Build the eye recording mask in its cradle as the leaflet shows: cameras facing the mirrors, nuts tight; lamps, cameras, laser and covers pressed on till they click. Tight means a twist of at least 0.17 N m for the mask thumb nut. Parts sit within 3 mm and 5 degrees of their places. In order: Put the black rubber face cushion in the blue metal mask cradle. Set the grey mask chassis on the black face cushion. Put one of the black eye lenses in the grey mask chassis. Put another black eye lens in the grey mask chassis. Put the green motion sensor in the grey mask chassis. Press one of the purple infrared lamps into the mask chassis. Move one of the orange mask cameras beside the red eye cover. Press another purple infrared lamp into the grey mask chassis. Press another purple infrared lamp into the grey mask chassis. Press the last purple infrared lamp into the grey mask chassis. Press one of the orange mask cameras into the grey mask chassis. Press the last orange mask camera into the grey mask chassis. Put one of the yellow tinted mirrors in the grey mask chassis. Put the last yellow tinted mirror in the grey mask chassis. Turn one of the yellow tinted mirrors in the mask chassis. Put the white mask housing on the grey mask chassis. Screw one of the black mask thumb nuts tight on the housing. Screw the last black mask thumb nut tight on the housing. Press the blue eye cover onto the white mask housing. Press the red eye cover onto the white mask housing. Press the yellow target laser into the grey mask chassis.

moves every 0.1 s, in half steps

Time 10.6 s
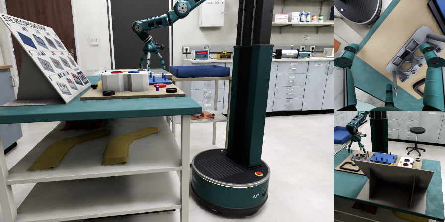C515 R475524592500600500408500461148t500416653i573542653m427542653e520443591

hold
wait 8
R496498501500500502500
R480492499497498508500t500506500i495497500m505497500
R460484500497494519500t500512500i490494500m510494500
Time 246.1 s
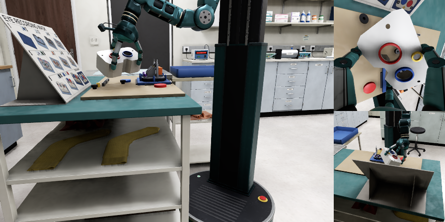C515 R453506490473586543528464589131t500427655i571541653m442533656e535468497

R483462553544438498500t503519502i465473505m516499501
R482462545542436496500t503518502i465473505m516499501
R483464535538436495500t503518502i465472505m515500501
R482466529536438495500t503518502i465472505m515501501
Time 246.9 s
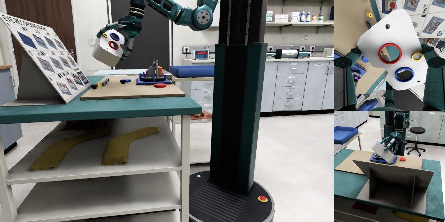C515 R445492503435565539455425549131t500427655i571541653m442534656e534468499

R484472498526440498500t503518502i465470505m514503501
R485474494526440500500t503518502i465469505m514504501
R487474492524440501500t503518502i465469505m514504501
R491476491524442501500t503518502i465469505m514505501
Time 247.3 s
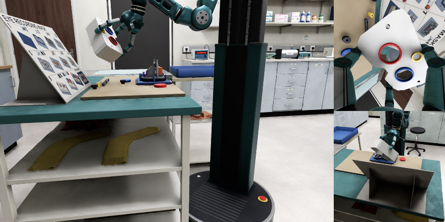C515 R441487501422560519441420511131t500427655i571541653m442534656e534468500

R492476489525442502500t503518502i465468504m514505500
R496478488525442502500t503518502i465468504m515505500
R501480490527442502500t503518502i465468505m515505501
R503482492529442502500t503518502i465468504m515505501
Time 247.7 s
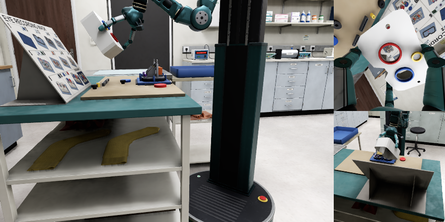C515 R440482499419558495445421472131t500427655i571541653m442534655e534468501

R505484495531442502500t503518502i465468504m515505501
R510488497533442501500t503518502i465468504m515505501
R516490502534442499500t503518502i465468504m515505501
R521494507536442497500t503518502i465468504m515506501
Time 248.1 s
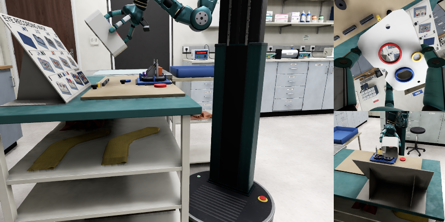C515 R442479497425562476465432435131t500427655i571541653m442534655e535468503

R526498512538442495500t503518502i465468504m515506501
R531502518541442492500t503518502i465468504m515506501
R536506527545442489500t503518502i465468504m515506501
R543510534546442485500t503518502i465468504m515506501
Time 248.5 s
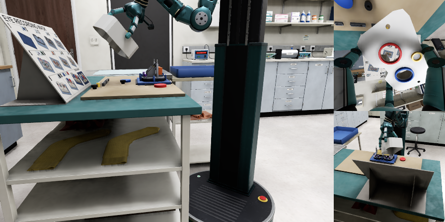C515 R449480501442574467496457410131t500427655i571541653m442534655e535468504

R551514543545442479500t503518502i465468504m515506501
R556516551547444475500t503518502i465468504m515506501
R561518560548444471500t503518502i465468504m515506501
R564520565548446469500t503518502i465468504m515506501
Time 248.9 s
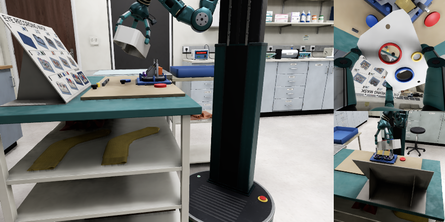C515 R461484512469592477530487406131t500427655i571541653m442534655e537468505

R564522565543450465500t503518502i465468504m515506501
R559524560538458466500t503518502i465468504m515506501
R547528544527470474500t503518502i465468504m515506501
R530528528516482484500t503518502i465468504m515506501
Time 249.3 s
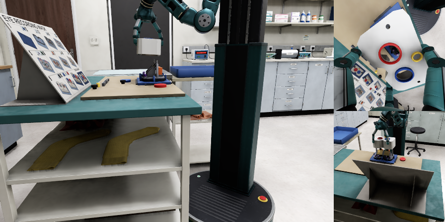C515 R474490524495600497557500418131t500427655i571541653m442534655e541470506

R514518512507492491500t503518502i465468504m515506501
Rt503518502i465468504m515506501
Rt503518502i465468504m515506501
Rt503518502i465468504m515506501
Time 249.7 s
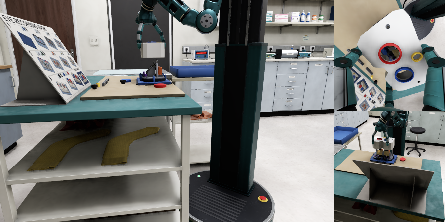C515 R476492526499600500560500420131t500427655i571541653m442534655e542470506

R500502500t503518502i465468504m515506501
R500518500502500500500t503518502i465468504m515506501
R500534502t503518502i465468504m515506501
R500544500t503518502i465468504m515506501
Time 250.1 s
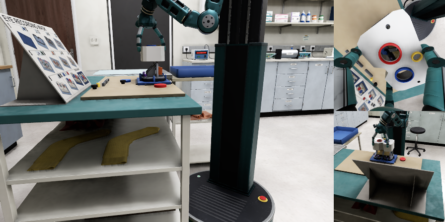C515 R475497526499600501560501420131t500427655i571541653m442534655e544470506

R500548500t503518502i465468504m515506501
R500546500t503518502i465468504m515506501
R500540500t503518502i465468504m515506501
R502530500t503518502i465468504m515506501
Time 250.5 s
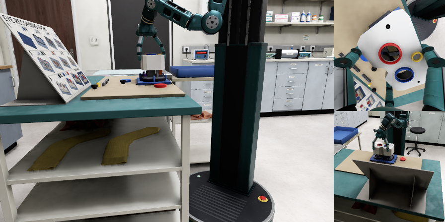C515 R475506526499600501560501420131t500427655i571541653m442534655e548471505

R502520500t503518502i465468504m515506501
R500510500t503518502i465468504m515506501
Rt503518502i465468504m515506501
Rt503518502i465468504m515506501
Rt503518502i465468504m515506501
R500500500t503518502i465468504m515506501
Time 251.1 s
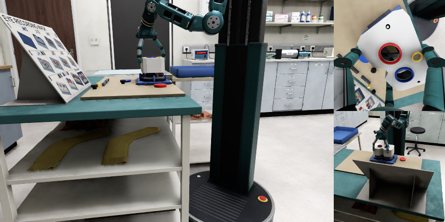C515 R475508526499600501560501420131t500427655i571541653m442534655e549472505

R500514500t503518502i465468504m515506501
R500526500t503518502i465468504m515506501
R502528500t503518502i465468504m515506501
R502520500500500502500t503518502i465468504m515506501
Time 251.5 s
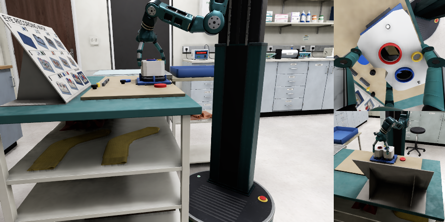C515 R475513526499600501560501420131t500427655i571541653m442534655e550472505

R500510500t503518502i465468504m515506501
R500502500t503518502i465468504m515506501
Rt503518502i465468504m515506501
R500500500500500500500t503518502i466468504m515506501
Rt502513502i474476506m509500502
Rt501504501i491492504m504502501
Rt500499500i500500501m499500500
Rt500499500i501500500m499501500
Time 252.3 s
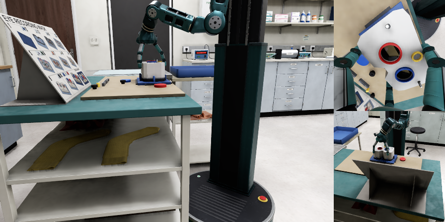C515 R475514526499600501560501420136t500426655i574543652m441534656e551472505

Rt500498500m498501500
Rt500498500m497502500
Rt500493500i498499501m493504500
Rt500491498m489506498
hold
Rm494503498
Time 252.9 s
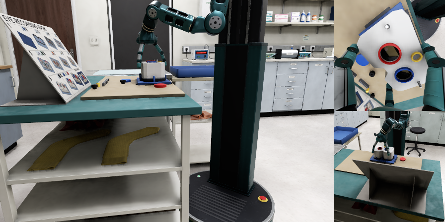C515 R476514526499600501560501420148t500417653i573542652m430540655e551472505

Rm497502498
hold
hold
R502484500
R506464499
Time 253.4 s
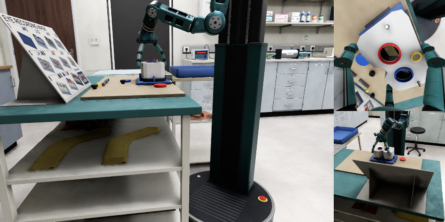C515 R476513526498600501560501420148t500415652i573542652m428542653e551472505

R504438501
R502416502t500503500i498499500m502499500
R500400500t500509500i493496500m507496500
R498396500500500500500t500512500i490494500m510494500
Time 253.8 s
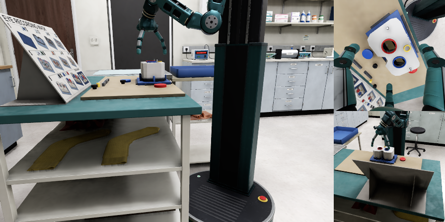C515 R476497526498600501560502420145t500419653i570540653m430540653e546471506

R486402504503496506500t500511500i491495500m509495500
R473406508508492511500t500508500i491495500m509495500
R461396508510490515500t500506500i491495500m509495500
R454386503510486517500t500505500i491495500m509495500
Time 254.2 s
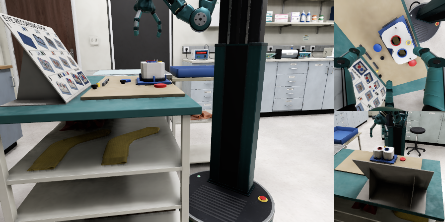C515 R471476528490599505563510423119t500431653i558534653m442534653e533467507

R450396489508482515500t500505500i491495500m509495500
R446420474505480509500t500507500i491495500m509495500
R439470458500480500500t500508500i491495500m509495500
R436522447495482493500t500508500i490494500m510494500
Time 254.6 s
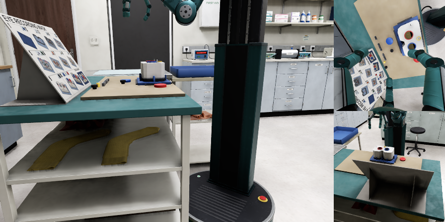C515 R459459523483598507572517433098t500439653i548528653m452528653e519460506

R442572446494488487500t500508500i490494500m510494500
R451604453494492485500t500508500i490494500m510494500
R465624465494496485500t500508500i490494500m510494500
R474632473494500487500t500509500i489494500m511494500
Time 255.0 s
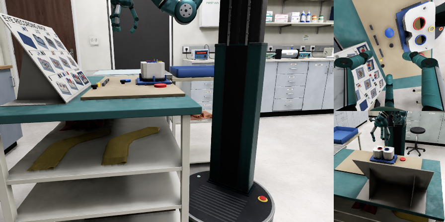C515 R449478513494600502578506437074t500449653i536521653m463521653e519461503

R488636484497502490500t500512500i489494500m511494500
R497638490497502494500t500512500i490494500m510494500
R503638495t500512500i495497500m505497500
R504630497500502500500t500513499i496498499m504498499
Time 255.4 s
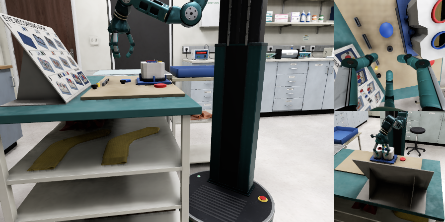C515 R447506511500600500577500437047t500462653i525515653m475515653e525464502

R504606499t500503499i495497498m505497498
R502574500t500508497i487492495m513492495
R502540502t500504500i499500500m501500500
R502514502t500503501
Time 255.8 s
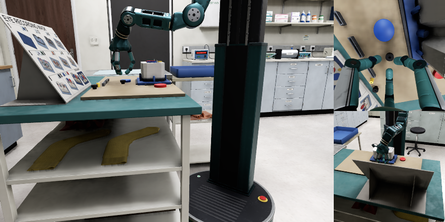C515 R447523511500600500577500436028t500472651i517510650m483510650e527465502

Rt500501501
Rt500501501
R500504500
R500524500
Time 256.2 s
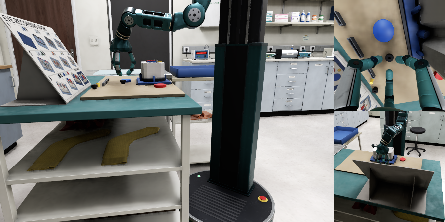C515 R448523511500600500577500436036t500473653i522513652m477513652e527465502

R502542500
R502542500
R500532500
R500518500
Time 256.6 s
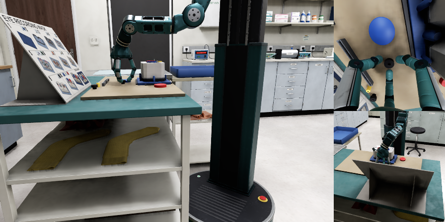C515 R448531511500600500577500436036t500473653i523513652m477513652e527465502

hold
hold
Rt500504499i498499500m502499500
Rt500506499i493496500m507496500
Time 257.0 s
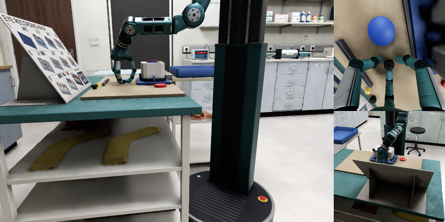C515 R448532511500600500577500436034t500475652i522513652m478513652e527465502

Rt500506500i492495500m508495500
Rt500504500i496498500m504498500
Rt500504500i496498500m504498500
Rt500501500i499499500m501499500
Rt500505498i492496497m508496497
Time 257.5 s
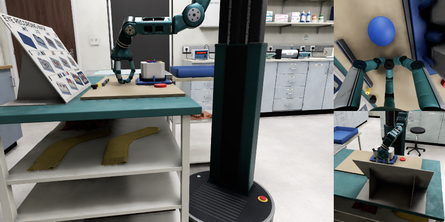C515 R448532511500600500577500436022t500480653i516509653m483510653e527465502

Rt500509495i486492492m514492492
Rt500512494i483490490m517490490
Ri484491491m516491491
hold
hold
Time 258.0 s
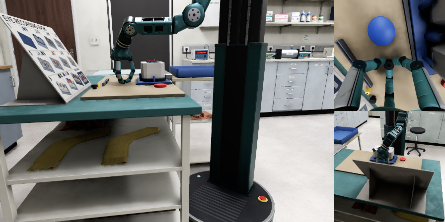C515 R448532511500600500577500436019t500481652i515509652m485509652e527465502

R505476505
R512450512
R526422527498498500500
R540402539
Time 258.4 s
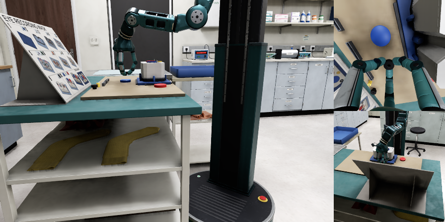C515 R452520514499600500577500437019t500481652i515509652m485509652e531466503

R549390547500498498500
R556394554500496498500
R571420571
R583450583500498498500
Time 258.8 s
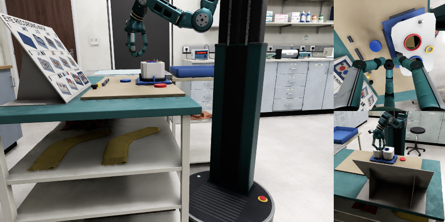C515 R465501527499600499578500438019t500481652i515509652m485509652e538469507

R592480590500498498500
R590500588500496498500
R573516570
R547522548
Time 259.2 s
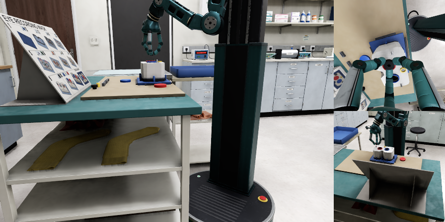C515 R481501543500600499580500440019t500481652i515509652m485509652e549471509

R522516523
hold
hold
R500500500
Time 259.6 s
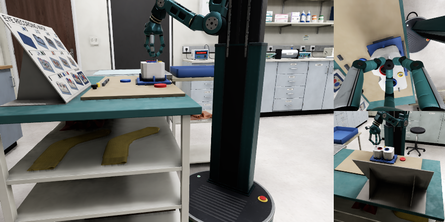C515 R483503545500600499580499440019t500481652i515509652m485509652e552472509

R500502500
R500510500
R500518500
R500522500
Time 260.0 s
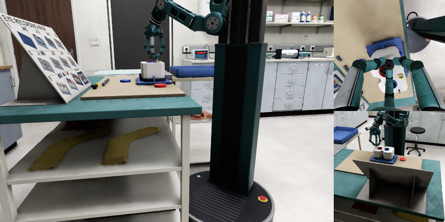C515 R483505545500600499580499440019t500481652i515509652m485509652e552472509

R500520500
R500514498
hold
hold
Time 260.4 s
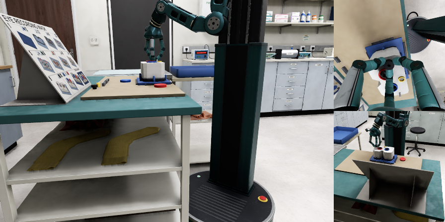C515 R483507545500600499580500439019t500481652i515509652m485508652e553472509

R500502500500550500500t500510496i486492492m513492492
R498502500502598498500t500508497i489493494m511493494
R498502500502622500500t500507497i491494495m510494495
R498502500502626500500t500506498i492495496m509495496
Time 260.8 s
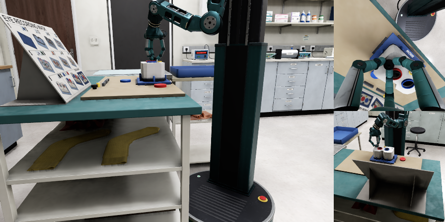C515 R483507545500600500526500403019t500481652i515509652m485509652e548471509

R498502500500626500500t500505498i492495496m508495496
R498502500500618498500t500504498i494496497m506496497
R500500502502576498500t500501499i498499499m502499499
R500500502502532498500t500499500i501500500m499500500
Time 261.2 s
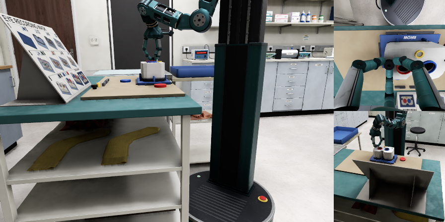C515 R483507545500600500460500408021t500480652i516509652m484509652e537468511

hold
Rt500498500i501501500m499501500
Rt500498500m499501500
hold
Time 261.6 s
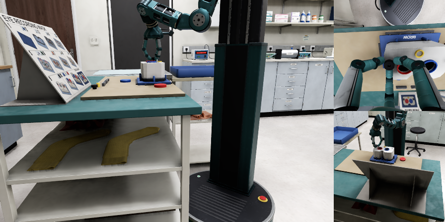C515 R483507545500600500459500409025t500478652i517510652m483510652e536468511

Rt500501500
R500500500500492500500t500501500
R500500498498450500500
R500500498498406500500
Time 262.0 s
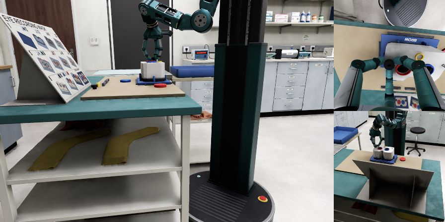C515 R483508545501600499481499402025t500479652i518510652m482510652e538469511

R502500500500384500500
R502498500500380502500
R502498500500378502500i501501500m499501500
R500498502500386502500t500499500i499499500m501499500
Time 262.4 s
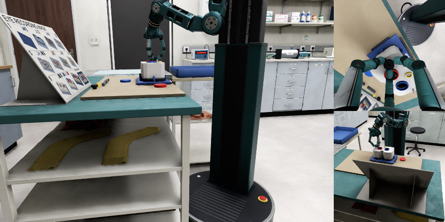C515 R483507545501600500563499422025t500479652i518510652m482510652e550472509

R498498502500424502500t500504499i494497498m506497498
R498500500500474502500t500508496i488493494m512493494
R500502498500540500500t500512495i484491491m516491491
R500500500500594500500
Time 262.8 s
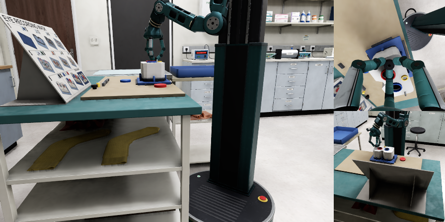C515 R483507545501600500564499423019t500481651i515509651m485509651e552472509

R500500500500620500500
R500500500500624500500i486492493m514492493
R500500500502626500500
R500498500502618500500t500507497i490494495m510494495
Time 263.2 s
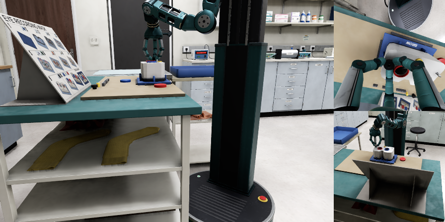C515 R483507545499600500481500402019t500481651i515509651m485509651e542470510

R500498500502574498500t500502499i496498498m504498498
R500500500500522498500t500499500i501500500m499500500
R500500500498456498500t500499500
R500500500498406500500
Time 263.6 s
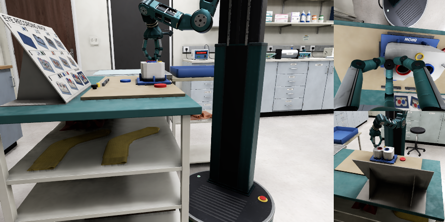C515 R483507545500600499481499402023t500480651i517510652m484510652e538469511

R502500500500382500500
R502500500500380502500
R500500500500378502500
R500500500500386502500t500499501
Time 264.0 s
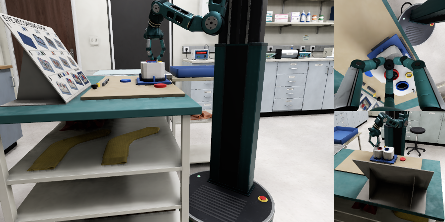C515 R483507545501600499563499422023t500479651i517510652m483510652e550472509

R498498500500424502500t500504499i493496497m507496497
R498498502500474502500t500509496i487492493m513493493
R500500500500540500500
R500500500500594500500t500505497i490494495m509495495
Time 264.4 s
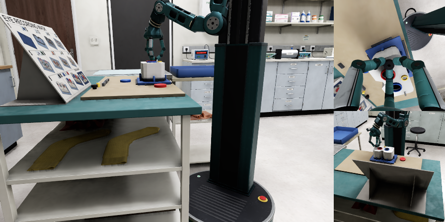C515 R483507545501600499564499423020t500481651i515509651m485509651e552472509

R498500500500620500500t500507497i490494495m510494495
R498500500502626500500t500508497i488493494m512493494
R498500500502624500500t500509496i486492493m513492493
R500498500502616500500t500507497i490494495m510494495
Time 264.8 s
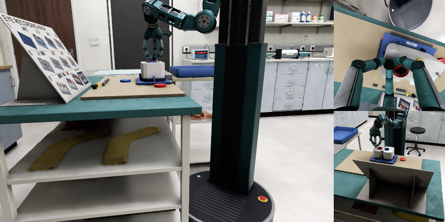C515 R483507545499600500481500402019t500481651i516509651m485508651e542470510

R500498502500576498500t500502499i496498499m503498499
R500500502500522498500t500499500i501500500m499500500
R500500500500456498500
R502500500500406500500
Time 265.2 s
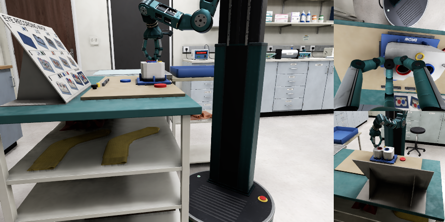C515 R482507545500600500481500402023t500479651i517510652m484509651e538469511

R502500500500384500500
R502500500500378500500
R500500500500378500500
R500500502500386502500t500497502i501501501m500500502
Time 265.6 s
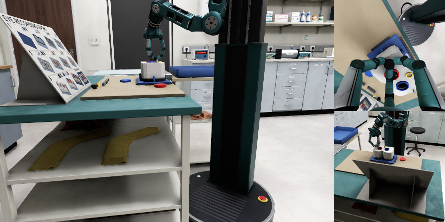C515 R483507545501600500562499422023t500479651i518510652m484509651e550472509

R500498502500424502500t500501500i496498499m503498499
R500498502500474502500t500507497i490494495m509495495
R500502500500540500500t500512494i484491491m515491491
R500502500500592500500t500510496m514492492
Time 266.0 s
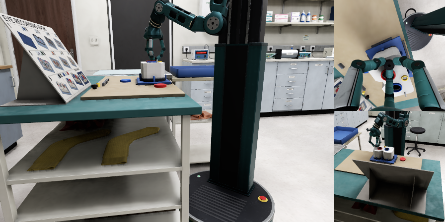C515 R483508545501600500564499423019t500481650i515509651m485509651e552472509

R500500500500620500500t500508497i487492493
R498500500500626500500
R498500500500626500500
R500498500502616500500t500506497i490495495m510494495
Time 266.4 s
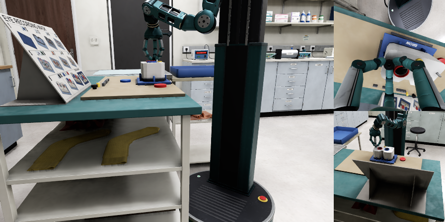C515 R483508545499600500480500402019t500481651i515509651m485509651e542470510

R500498500502574500500t500502499i497498498m503498498
R500500500500520498500t500499500i501500500m499500500
R500500500498456498500
R500500500498406500500
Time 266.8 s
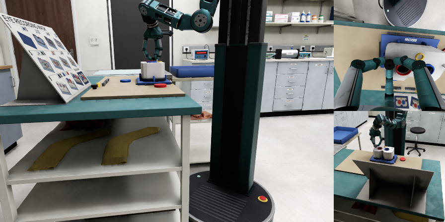C515 R483508545500600499481500402023t500480651i517510651m484509651e538469511

R500500498500382500500
R502500500500378500500
R500500500500378502500
R500500500500386502500t500497501i500500501m498501501
